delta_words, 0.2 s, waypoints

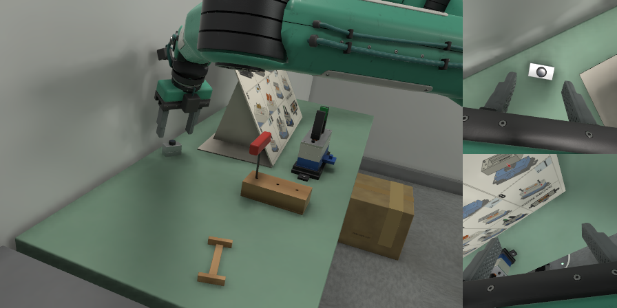R 240 187 1203, 0 100 0, 67 0 74, 110. L -87 348 878, -16 96 23, 84 1 55, 62. Camera 1217, 5 41 91, 99 -12 0

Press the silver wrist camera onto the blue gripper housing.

R right 0 L down 3 away 2 tipaway 0
